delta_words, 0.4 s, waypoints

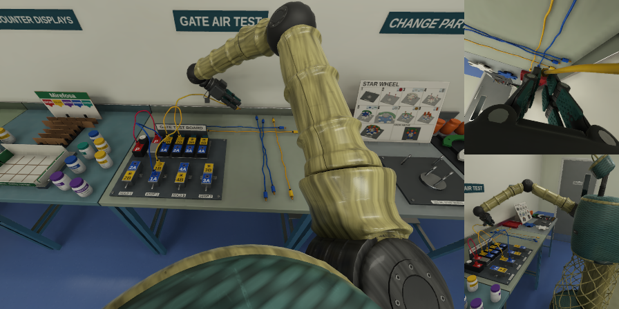R 16 501 839, 76 65 3, -3 -1 100, 14. Base. Head -30 46. Camera 670, 0 72 69, 100 0 0

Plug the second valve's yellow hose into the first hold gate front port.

R left 99 up 71 near 83 tipnear 1 cw 1 tipleft 13 close 14 B500500500 E501500
